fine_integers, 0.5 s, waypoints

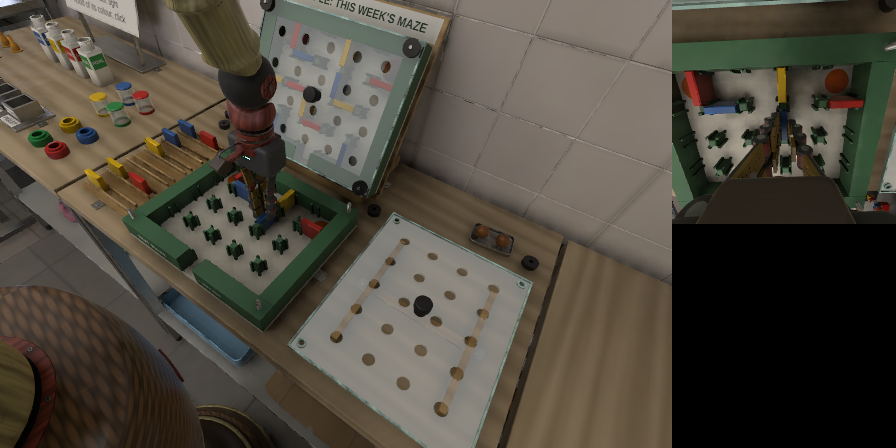R 503 126 923, -1 0 -100, 14 -99 0, 12. Base. Camera 220 -294 1453, 51 41 -76, 67 -74 5
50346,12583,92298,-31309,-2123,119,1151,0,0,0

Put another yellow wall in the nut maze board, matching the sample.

50341,12557,92256,-31320,-2128,119,3165,2,-4,1
